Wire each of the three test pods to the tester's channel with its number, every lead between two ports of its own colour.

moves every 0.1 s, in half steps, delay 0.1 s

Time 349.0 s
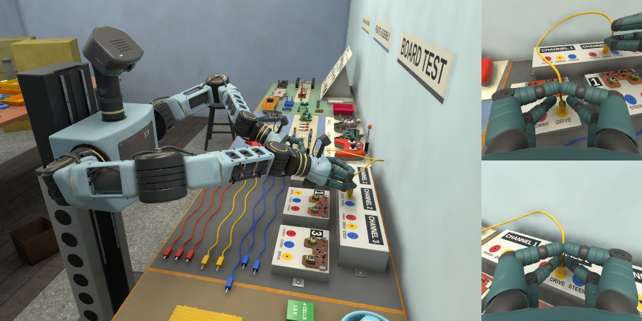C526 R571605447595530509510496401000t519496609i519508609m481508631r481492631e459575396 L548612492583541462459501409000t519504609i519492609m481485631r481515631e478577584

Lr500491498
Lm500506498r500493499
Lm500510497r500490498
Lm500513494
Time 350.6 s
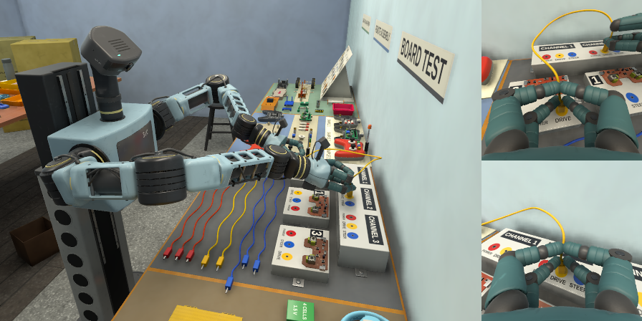C526 R571607448595529509510496401000t519496609i519508609m481509631r481492631e460577396 L548614492584540462459501409000t519504609i519492609m481492631r481508631e479577583

R508524498m500488494r500511494 L506524499m500510494r500492495
Rm500485493r500513493 Lm500513493r500489494
R505522497r500515493 L504520499m500514493r500485493
R503518497m500485493r500514493 L502516500m500513494r500486494
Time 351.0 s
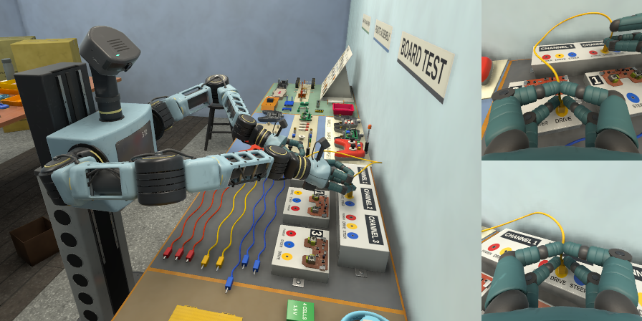C526 R571607448595529509510496401000t519496609i519508609m481509630r481492630e460577397 L548614492584539462459501409000t519504609i519492609m481492629r481508630e479578583

R501512498 L500510500
R497506497 L496504501
R497504497 L496502501
hold
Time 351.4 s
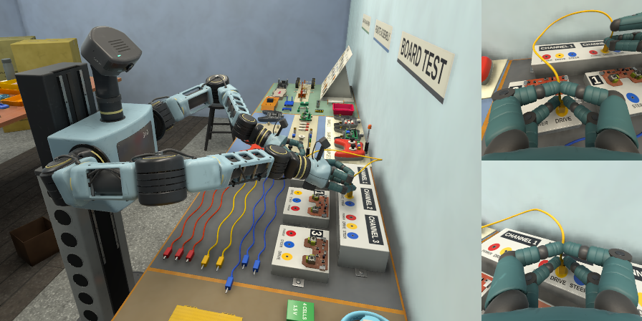C526 R571607448595530509510496401000t519496609i519508609m481509630r481492630e460577396 L548614492583540462459501409000t519504609i519492609m481492629r481508630e478577583

hold
Lm500504499r500495498
Lm500507499r500492497
Lm500509498r500488496
Lm500499499r500499498
Lm500493499r500507499
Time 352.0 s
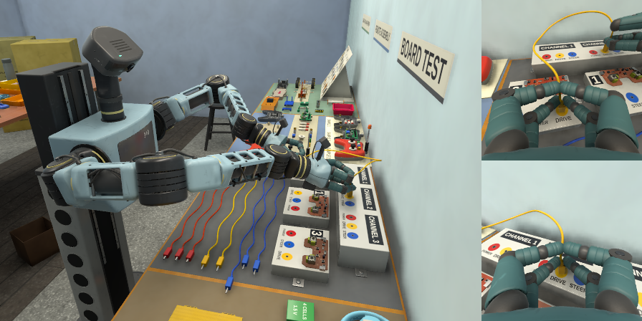C526 R571607447595530509510496401000t519496609i519508609m481509630r481492630e460576396 L548614492583540462459501409000t519504609i519492609m481492631r481509631e478577584

hold
Lm500494499r500506499
Lm500493499r500507499
L498498499m500496500r500503500
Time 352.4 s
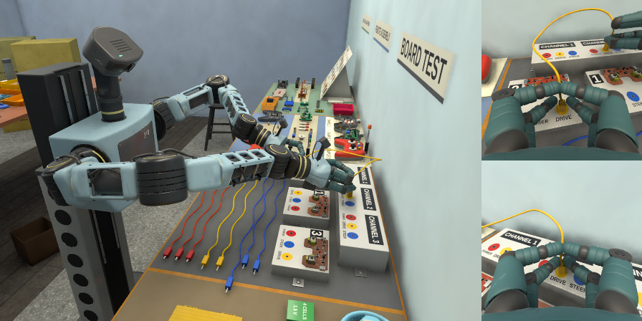C526 R571607448595530509510496401000t519496609i519508609m481509630r481492630e460576396 L548615492583541462459501409000t519504609i519492609m481484629r481516629e478577584

Lm500498501r500501501
Lr500499502
Lm500501501
Lm500501501r500499501
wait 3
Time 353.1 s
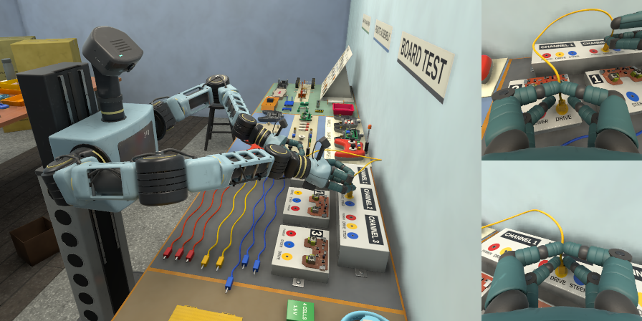C526 R571607447595530509510496401000t519496609i519508609m481509630r481492630e460576396 L548614492583541462459501409000t519504609i519492609m481483631r481517631e478577584

hold
L500500498
hold
L499500496
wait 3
Rm500506500r500493500
Rm500507499r500494499
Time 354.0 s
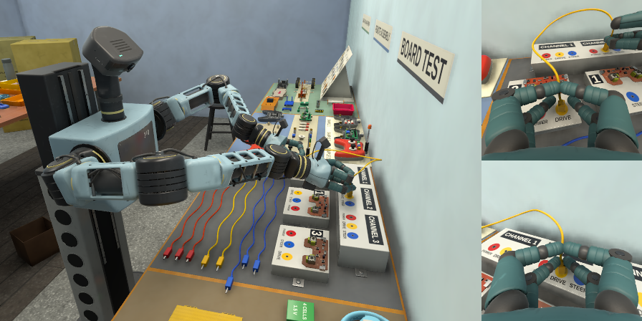C526 R571607447595530509510496401000t519496609i519508609m481509630r481492630e460576396 L548615492583541462459501409000t519504609i519492609m481483631r481517631e478577584

Rr500494499
Rm500506498r500494498
Rm500504500r500493498
Rm500502501r500495500
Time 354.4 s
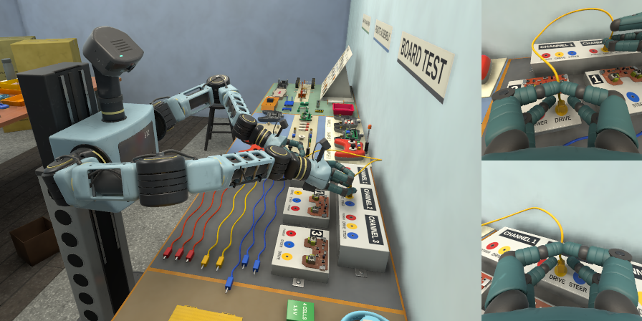C526 R571607447595530508510496401000t519496609i519508609m481517629r481483628e460576396 L548615492583541462459501409000t519504609i519492609m481483631r481517631e478577584

Rm500500502r500499502 L498498500
Rr500503502
Rr500503502
hold
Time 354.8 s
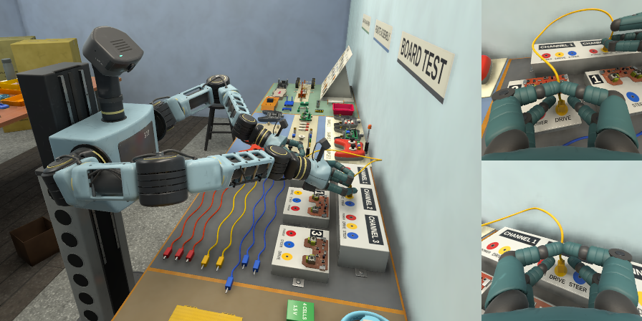C526 R571607447595530508510496401000t519496609i519508609m481517631r481483630e460576396 L548615492583541462459501409000t519504609i519492609m481483631r481517631e478577584

hold
R487492499r500500501 L488492503
R475486498 L479484507
R461478493499498502500e480472478 L470472511504504501500
R456474488497496505500 L466466514509506504500
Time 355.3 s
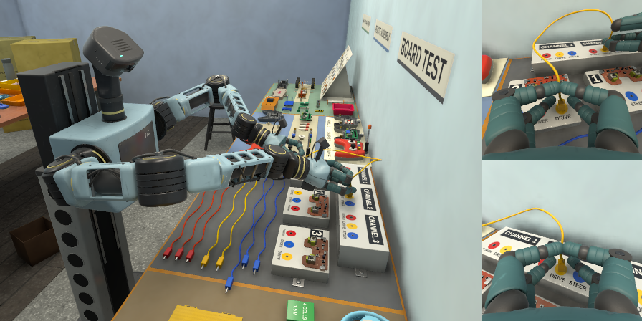C526 R569606447595530509510496401000t519496609i519508609m481517631r481483631e458575393 L546613493583541462458501409000t519504609i519492609m481483631r481517631e476577586

R459474483494494508500 L472464511514510505500
R465474482492492510500 L480466509516512508500
R466474477491490513500 L485464506521516509500
R463470474487488515500 L487462505526518512500
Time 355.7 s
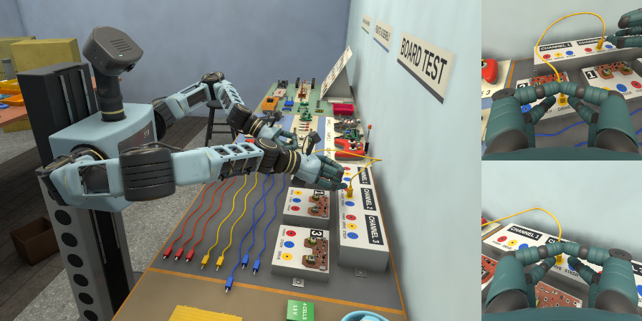C526 R562602445593535511514493401000t519496609i519508609m481517631r481483631e453568389 L542607495579547461453506412000t519504609i519492609m481483631r481517631e473574588

R459466467484486518500 L489456505530522513500e488460495
R458464463480484521500 L489454505534524514500
R458462463480484521500 L489452505534526514500
R458462463481484523500 L489456505537526516500
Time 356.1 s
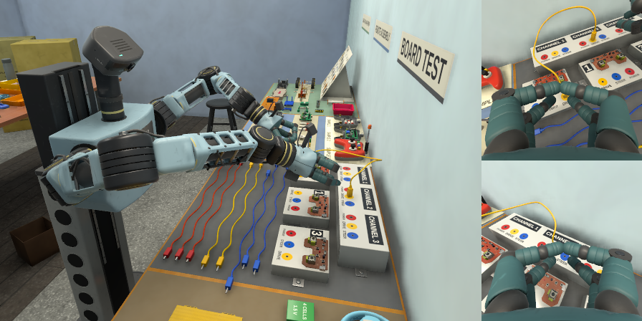C526 R556597439588546514524485404000t519496609i519508609m481517631r481483631e445559385 L540601496570560461442518421000t519504609i519492609m481483631r481517631e471567587

R459466465481484523500 L489460505535528516500
R459468465481484523500 L489464505537528516500
R459474465481482523500 L487470505535528516500
R456478463481482523500 L485478508537526516500
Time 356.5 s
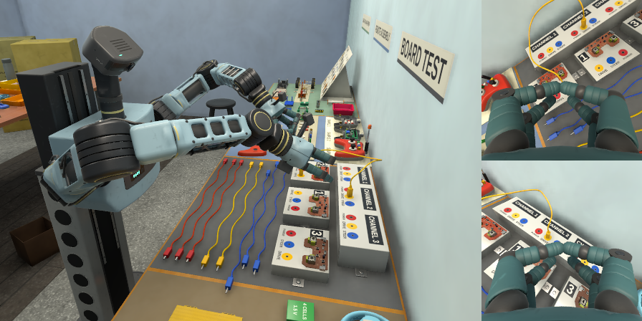C526 R549591433580558516535478409000t519496609i519508609m481517631r481483631e440556382 L538594497558574465428527436000t519504609i519492609m481483631r481517631e472562583

R453484460479480524500 L485484508534524514500
R448490457477480526500 L486492510532522513500
R443500452476478528500 L486496510530522513500
R438508447475478531500 L486502512528520512500
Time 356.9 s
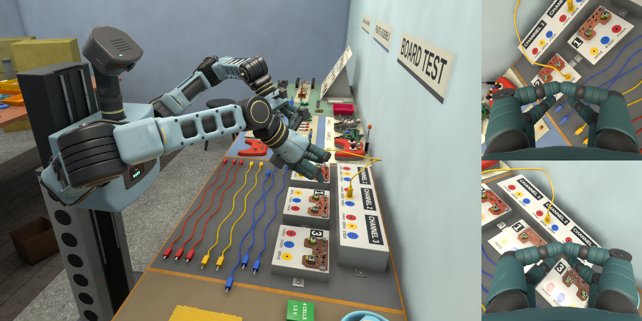C526 R541589426569571517548473417000t519496609i519508609m481517631r481483631e436556378 L536592499547584473417531453000t519504609i519492609m481483631r481517631e474559579

R435516444473476531500e480500486 L486506512528520512500
R434522442473476531500 L486512512528518512500
R434526442471476532500 L485516514528518512500e507488478
R434528442471476532500 L483518514525518510500e505488480
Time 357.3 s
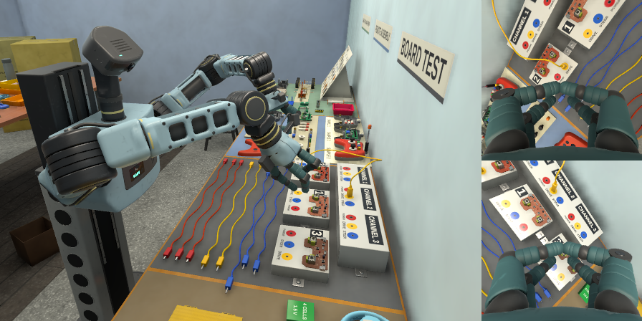C526 R530592416553584513564471429000t519496609i519508609m481517631r481483631e432557375 L534594501538591483410531469000t519504609i519492609m481483631r481517631e475557575

R434528442471478532500 L483520514525518510500
R433528442473478531500 L483524516525518510500
R433530442471478534500 L485526516525518510500
R433530442471476534500 L485526514523518511500
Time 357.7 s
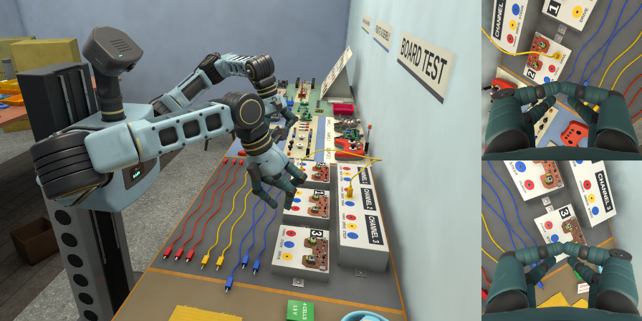C526 R518597406536593505578473444000t519496609i519508609m481517631r481483631e428558373 L531598504530595493406529484000t519504609i519492609m481483631r481517631e476556573

R433532442471476532500 L485526514523516511500
R433534442471478532500 L485526514523516511500
R437536445472480529500 L484528512525518510500
R443538450474480529500e490502494 L484532512528520512500
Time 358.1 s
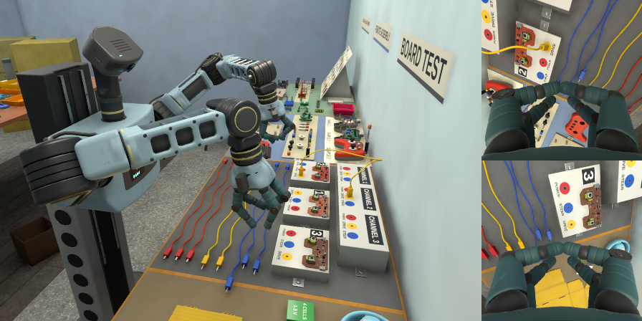C526 R508602398520598495588479458000t519496609i519508609m481517631r481483631e426559371 L529602506525597502403525495000t519504609i519492609m481483631r481517631e477556571

R451538458476482526500 L485538514532522513500
R459538465479484524500 L483542514534524514500
R464542472480486521500 L484546512534524514500
R467544475482486521500 L486548510534524514500
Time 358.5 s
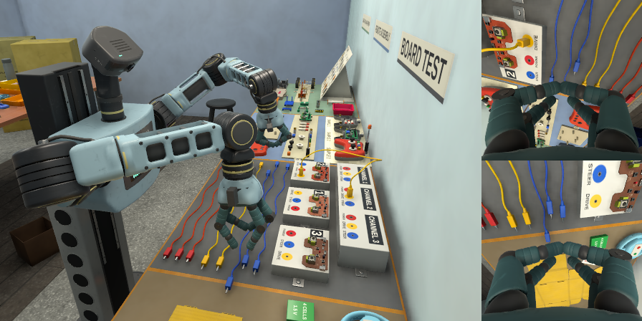C526 R499608390506598482595489471000t519496609i519508609m481517631r481483631e424559370 L526608508519597517402517512000t519504609i519492609m481483631r481517631e479556567

R470544478484486518500 L490546509532524515500
R475538481485488516500 L489540507528520514500
R480528486488492511500 L491530506521516509500
R486520491492494508500 L493520504514510507500
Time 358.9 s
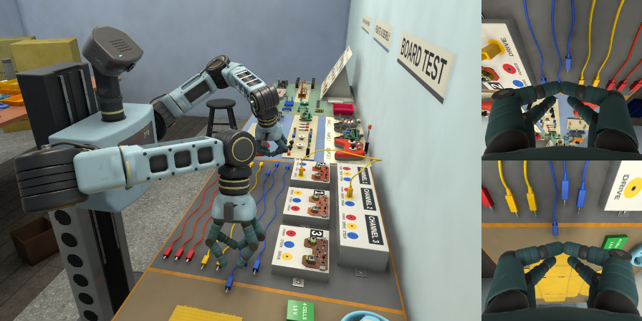C526 R493617385497596472598498480000t519496609i519508609m481517631r481483631e425561369 L524617510514593535404503529000t519504609i519492609m481483631r481517631e483557559

L497510503509506502500
Le500494490
R498500500 L499502502
hold
